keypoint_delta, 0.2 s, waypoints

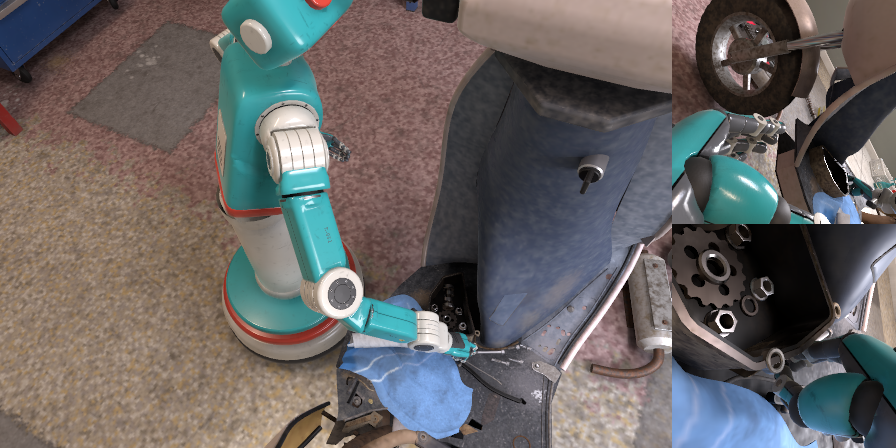R 127 1019 350, -7 99 -15, 96 11 25, 13, tips 14 44 73, 14 67 83, 2 67 83, -6 25 38, -14 25 36. L -100 866 782, 37 -17 -91, -86 -44 -26, 63, tips 10 8 81, 14 -69 82, 3 -70 83, -8 -70 80, -19 -69 68. Camera 1342, -9 83 56, 99 11 0

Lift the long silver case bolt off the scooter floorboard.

R500500500504500501496500499i499500500m500501500r500500501l500500500 L500500500500500500500500500
